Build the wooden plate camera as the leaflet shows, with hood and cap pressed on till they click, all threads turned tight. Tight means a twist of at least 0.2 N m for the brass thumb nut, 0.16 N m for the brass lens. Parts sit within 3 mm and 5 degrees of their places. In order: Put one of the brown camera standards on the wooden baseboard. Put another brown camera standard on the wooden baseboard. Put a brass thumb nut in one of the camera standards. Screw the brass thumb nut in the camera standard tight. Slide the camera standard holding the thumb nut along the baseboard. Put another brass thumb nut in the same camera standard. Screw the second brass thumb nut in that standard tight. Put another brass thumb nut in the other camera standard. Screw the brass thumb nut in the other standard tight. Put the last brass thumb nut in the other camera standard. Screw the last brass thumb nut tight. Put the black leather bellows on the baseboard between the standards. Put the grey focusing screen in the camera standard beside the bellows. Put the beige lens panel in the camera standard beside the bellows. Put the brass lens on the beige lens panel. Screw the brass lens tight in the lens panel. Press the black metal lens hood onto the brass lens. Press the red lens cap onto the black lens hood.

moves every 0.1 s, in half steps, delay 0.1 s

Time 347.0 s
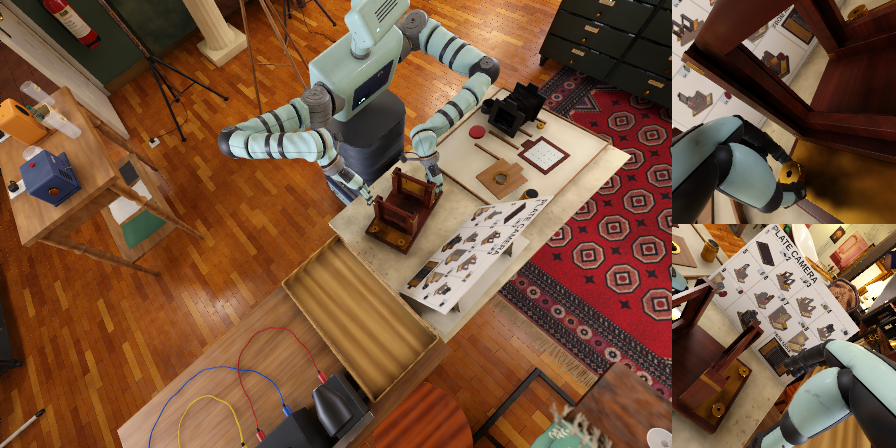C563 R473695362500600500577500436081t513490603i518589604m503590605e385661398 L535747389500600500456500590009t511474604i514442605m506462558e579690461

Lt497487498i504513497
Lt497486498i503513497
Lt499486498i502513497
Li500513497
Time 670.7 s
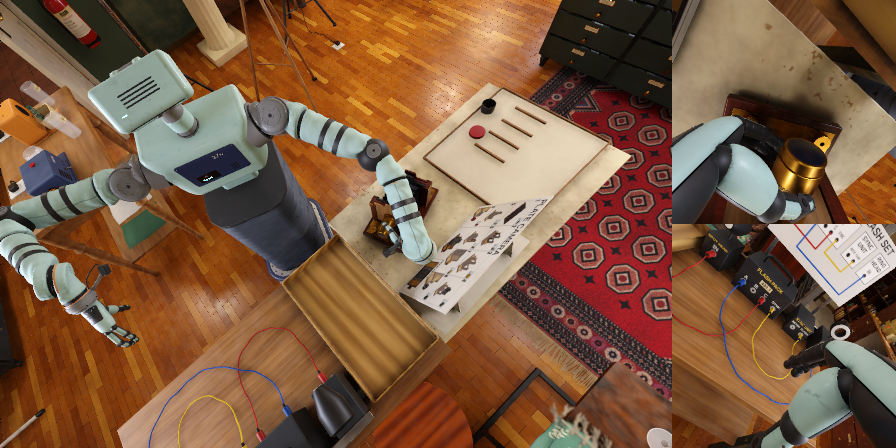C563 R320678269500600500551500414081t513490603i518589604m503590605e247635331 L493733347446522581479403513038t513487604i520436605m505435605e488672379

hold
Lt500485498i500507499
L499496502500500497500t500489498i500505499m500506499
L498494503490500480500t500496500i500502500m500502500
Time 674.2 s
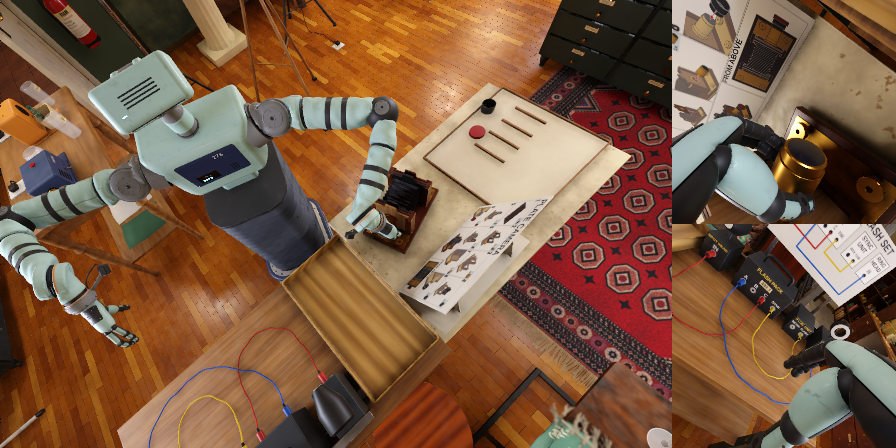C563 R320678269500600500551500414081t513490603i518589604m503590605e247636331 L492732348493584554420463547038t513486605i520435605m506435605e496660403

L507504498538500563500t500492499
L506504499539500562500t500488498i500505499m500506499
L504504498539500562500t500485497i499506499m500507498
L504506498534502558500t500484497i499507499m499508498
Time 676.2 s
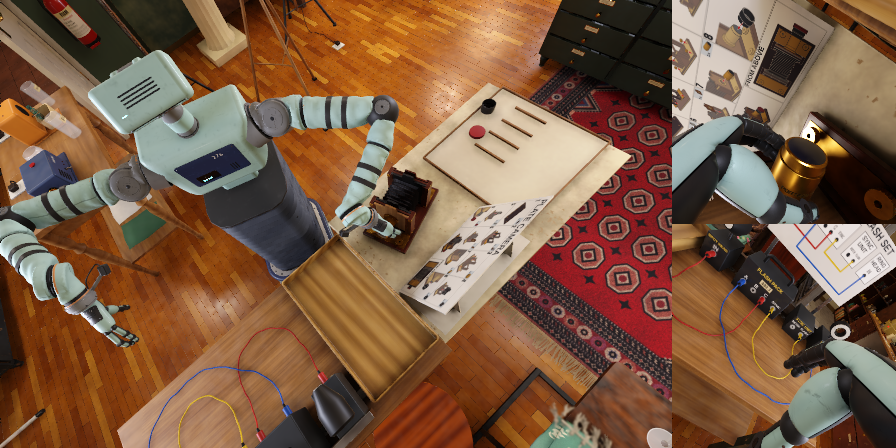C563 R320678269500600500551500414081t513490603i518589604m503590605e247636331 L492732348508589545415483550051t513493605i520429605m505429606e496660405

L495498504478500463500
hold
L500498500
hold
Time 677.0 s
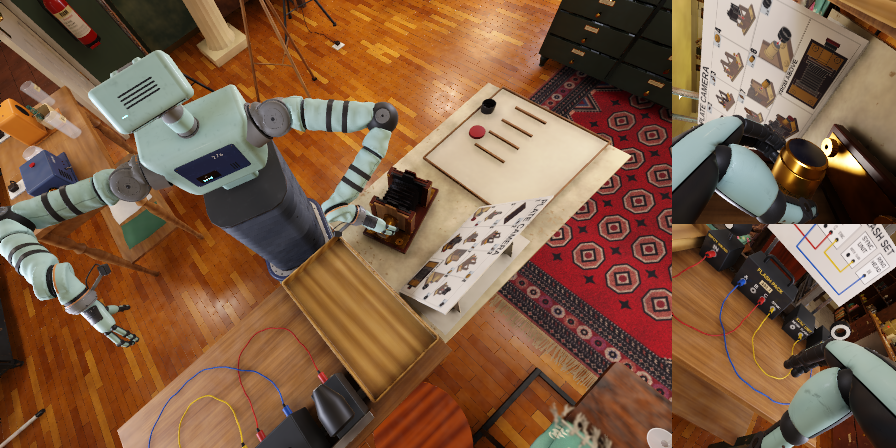C563 R320678269500600500551500414081t513490603i518589604m503590605e247636331 L492732348534589528415517550047t513491605i520431605m505431606e496665403

Lt500496500i500504500m500504500
Lt500499500i500501500m500501500
Lt501484498i499507499m500508498
Lt503469492i499514497m500515495
L500498503500500503500t503464488i498518496m500518494
L502498501509500514500t503470491i499515497m500515495
L506498499519500532500t502473492m499514496
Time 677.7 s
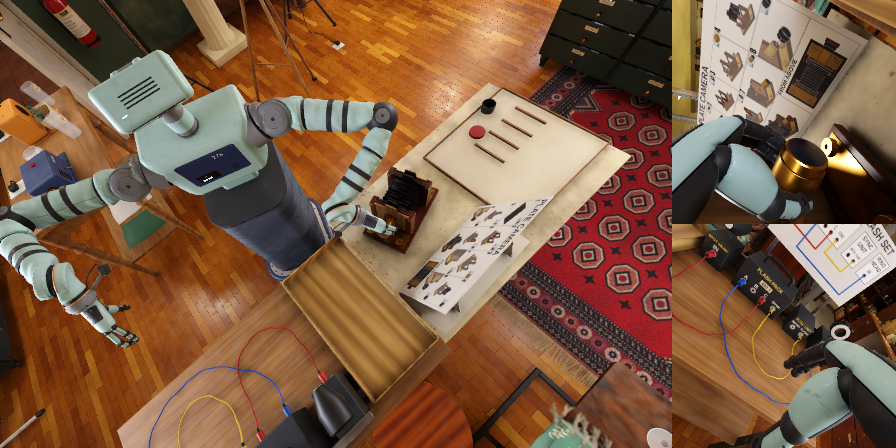C563 R320678269500600500551500414081t513490603i518589604m503590605e247636331 L492732348534589529415517550038t513486605i520436605m505435605e496665404

L507498498530500547500t501479495i499512498m499512497
L510500497536500559500t501485497i499509499m500509498
L510500497536500565500t500489498i499507499m500507499
L508500496536500565500t500491499i500505499m500506499
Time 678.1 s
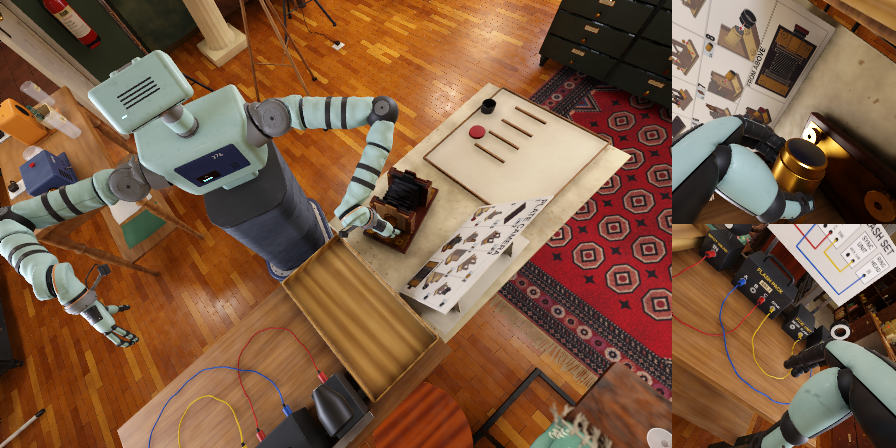C563 R320678269500600500551500414081t513490603i518589604m503590605e247636331 L492732348504588548416477549038t513486605i520436605m505436605e496660404

L507502498538502563500t500493499i500504499m500505499
L507504498538502563500t500492499
L505504496538500563500t500488498i499506499m500506498
L504504498538500563500t500483497i499508499m500508498
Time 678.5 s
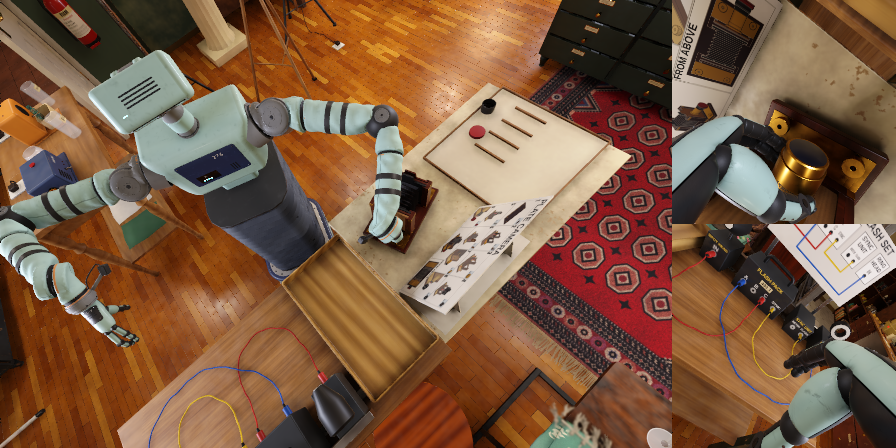C563 R320678269500600500551500414081t513490603i518589604m503590605e247635331 L493732348465563570440428535039t513488605i520436605m505436605e495663396

L503506500534500558500t500480496i499509499m500509498
L502506501530500547500i499510499m500510498
L500500500517500528500
Lt500482497i499509499m500509498
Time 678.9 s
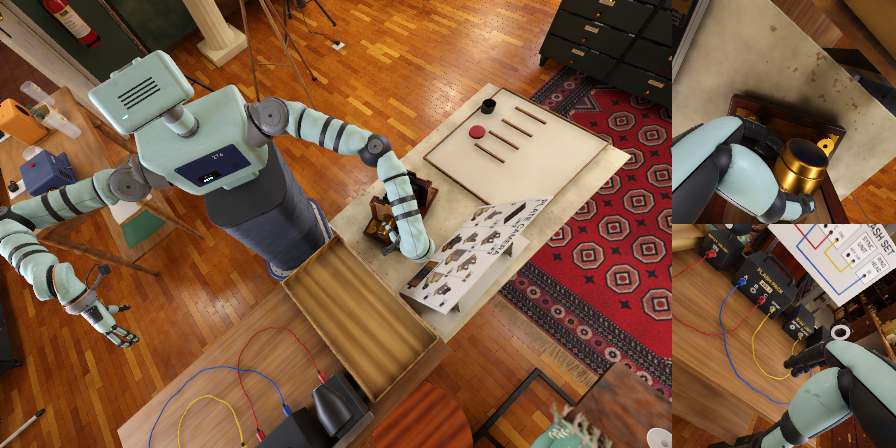C563 R320678269500600500551500414081t513490603i518589604m503590605e247635331 L493733347446523581479403513038t513487604i520436605m505436605e488672379

Lt500484497i499508499m500508498
Lt500486498
L499496504498500496500t500490499i500505499m500506499
L498494503490500480500t500496500i500502500m500502500
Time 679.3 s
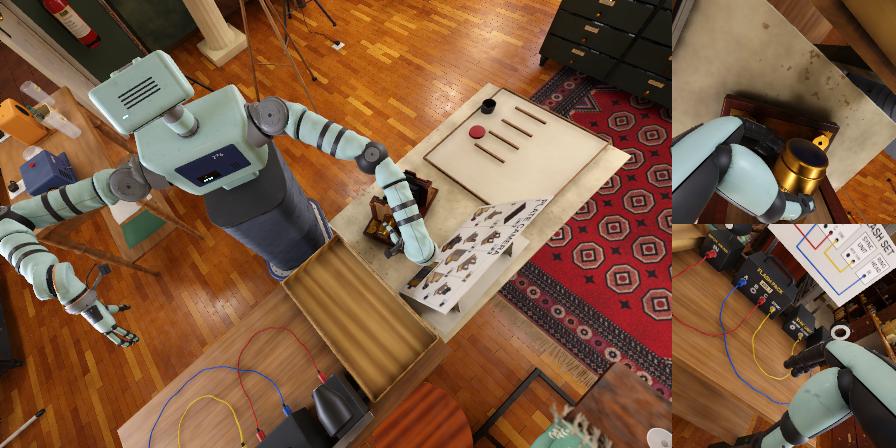C563 R320678269500600500551500414081t513490603i518589604m503590605e247635332 L493733347445519581482402511038t513487604i520436606m506436605e487672377

L498492503477500460500t501500500i500499500m500499500
L495488506464500441500t500501500i500498500m500499500e538462586
L494486508454500428500t500501500i500498500m500498500
L492486507452500424500t500501500i500497500m500497500
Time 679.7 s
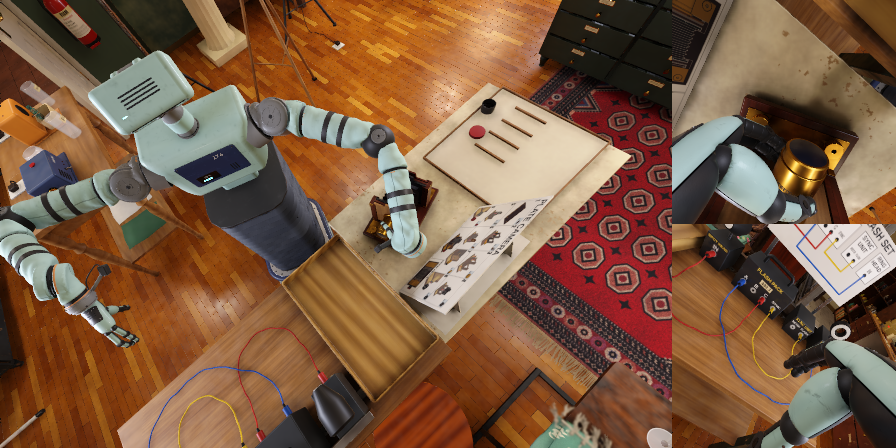C563 R320678269500600500551500414081t513490603i518589604m503590605e247635332 L493733347455546577456414525042t513489605i520435606m506435606e493666390

L490490507452500424500t500505500i500494500m500494500
L490492507452500424500t500504500i500495500
L488494506454500425500t500502500
L488496506457500430500m500499500
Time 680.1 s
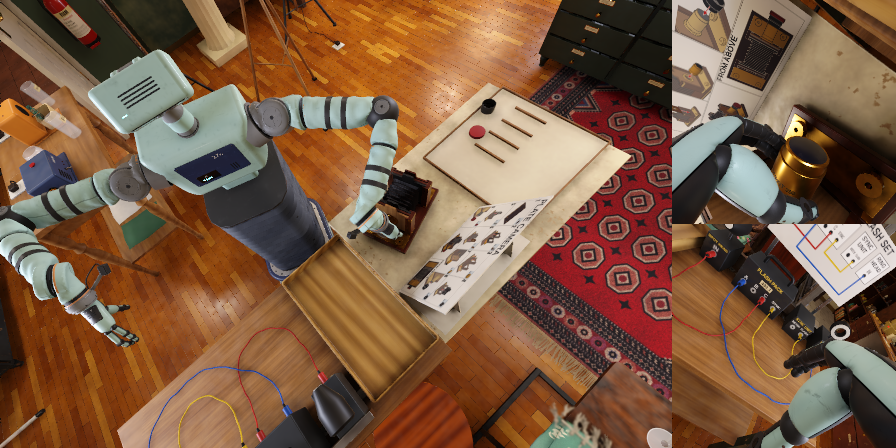C563 R320678269500600500551500414081t513490603i518589604m503590605e247636331 L493732348490582556422459546049t513492605i520430606m506430606e496659404

L491498506461500438500
L495498504476500462500
hold
hold
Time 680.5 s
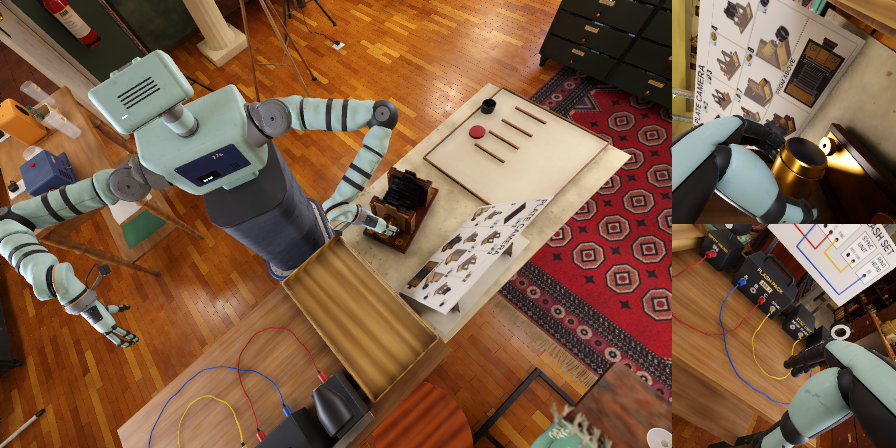C563 R320678269500600500551500414081t513490603i518589604m503590605e247636331 L492732348534590528415516550052t513493605i520428606m506428606e496664403

hold
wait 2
Lt500495500i500504500m500506500
hold
hold
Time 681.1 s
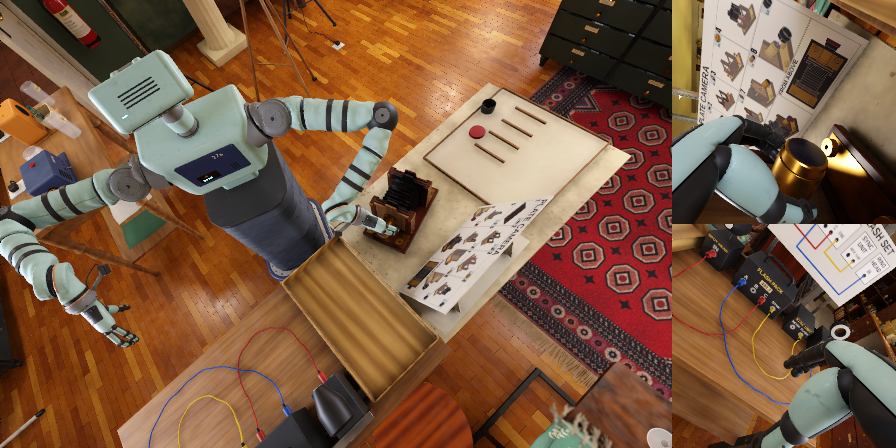C563 R320678269500600500551500414081t513490603i518589604m503590605e247636331 L492732348534590528415517550050t513492605i520429606m506429606e496664403

Lt500496500i500505500m500504500
Lt500501500i500505500
Lt501485498i499507499m499508498
Lt502469491i499513497m499515494
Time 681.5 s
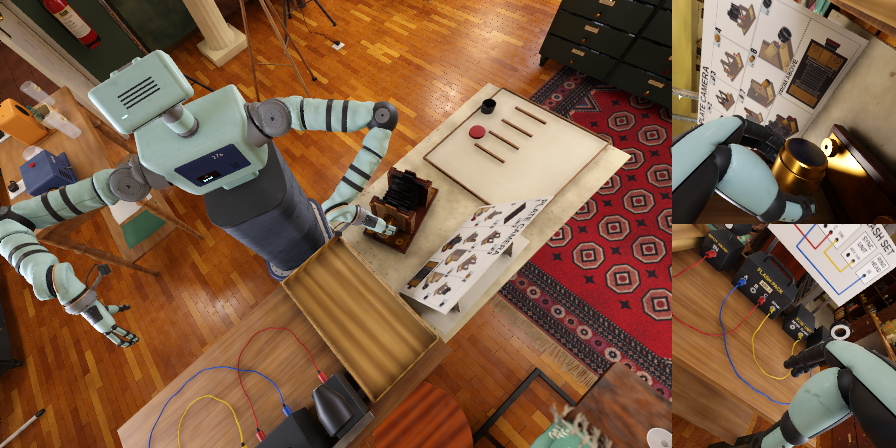C563 R320678269500600500551500414081t513490603i518589604m503590605e247636331 L492732348535590528415517550042t513489605i520435606m506435606e496664403

Lt503462487i498516496m499519493
L500496503507500508500t503468490i499513497m500515495
L503496500515500524500t502472492m500516495
L506496499524500541500t501478495i499510498m500513497
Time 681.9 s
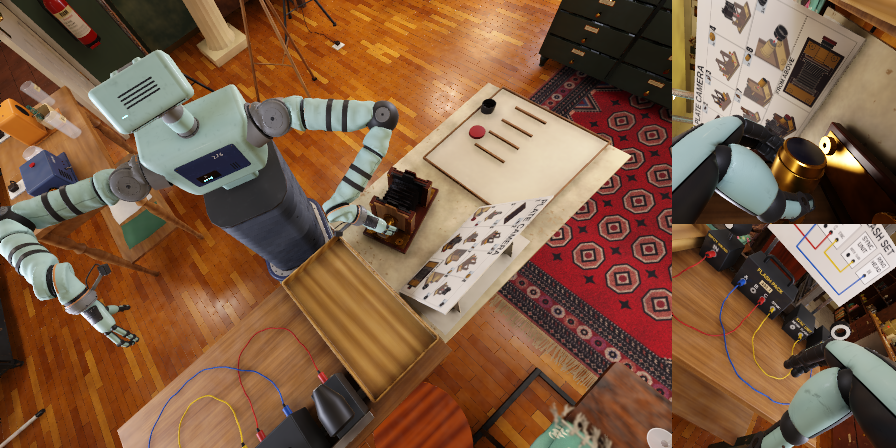C563 R320678269500600500551500414081t513490603i518589604m503590605e247635331 L492732348532590530415514550037t513486604i520436605m505436605e496663403

L508496496532500554500t500484497i499507499m500510498
L509498494536500562500t500488498i499505499m499508498
L509498494538500563500t500491499i500503500m500507499
L508500496538500563500t499493499i500502500m500505499
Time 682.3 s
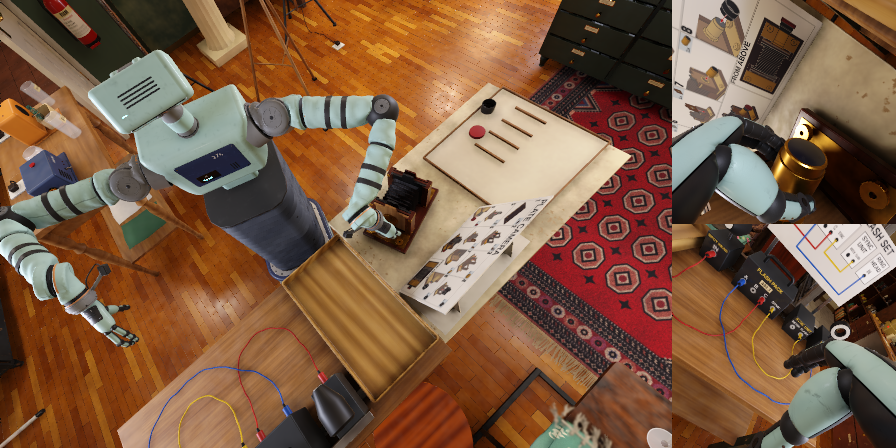C563 R320678269500600500551500414081t513490603i518589604m503590605e247636331 L492732348493584554420463547039t513487605i520436605m505436605e496659404

L508502496536500565500
L505502496538500563500t499489498i500504499m500507498
L504504498538500563500t500486498i500506499m500508498
L504504498537502560500t500484497i499507499m500509498
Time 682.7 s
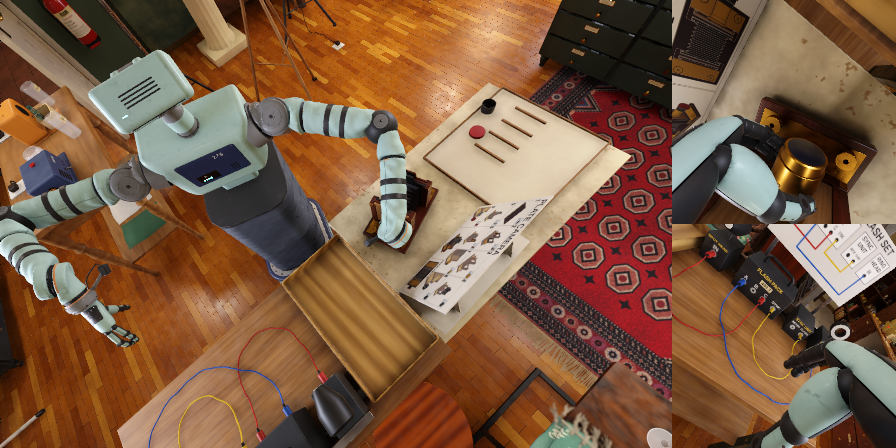C563 R320678269500600500551500414081t513490603i518589604m503590605e247635331 L493732348458553574450419530039t513487604i520436605m506436605e495663394

L503504500534502555500t500482497m499510498
L501502498523500540500t500483497i499507499
L500500500511500516500
Lt500485497
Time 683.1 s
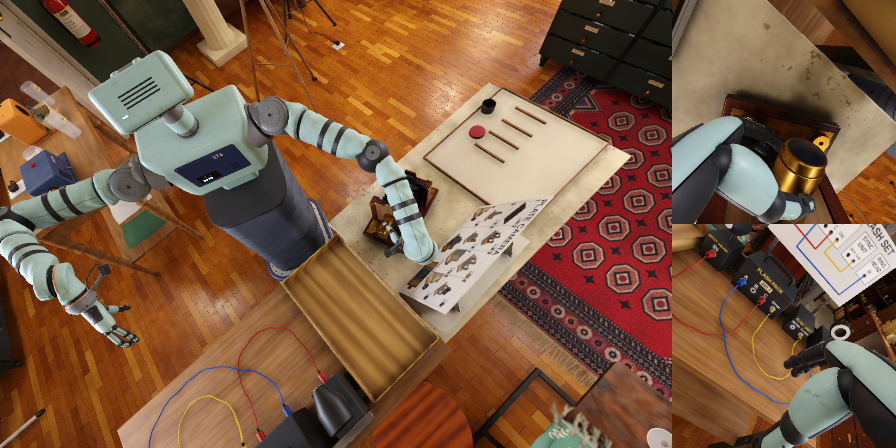C563 R320678269500600500551500414081t513490603i518589604m503590605e247635331 L493733347445519581483402511039t513487604i520436605m505436606e487672378

Lt500486498i500506499m500509498
Lt499487498
L499496502493500490500t500493499i500503500m500504499
L499492502482500471500t500499500i499500500m499500500
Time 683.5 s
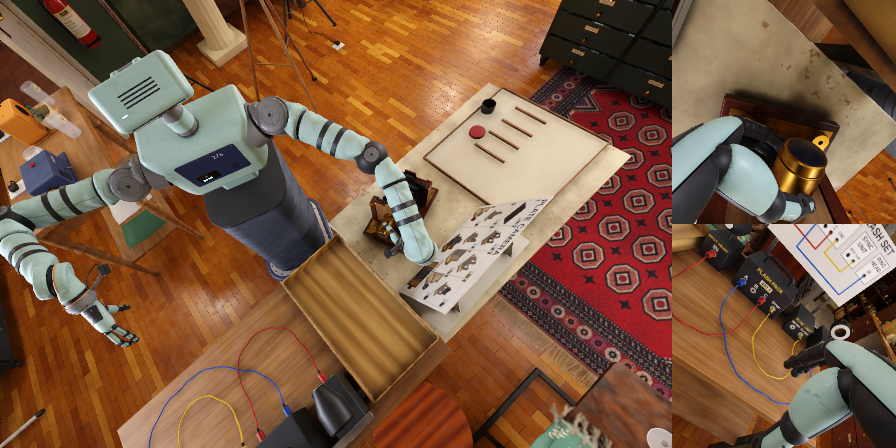C563 R320678269500600500551500414081t513490603i518589604m503590605e247635331 L493733347445519582482402511039t513487605i520436605m505436606e487672377

L499488504470500450500t501500500i500499500m500499500
L496486505460498433500t501501500i500498500m500498500e536456589
L492486507454498425500t500501500i500497500m500498500
L491488508452500424500t500502500i500497500m500497500
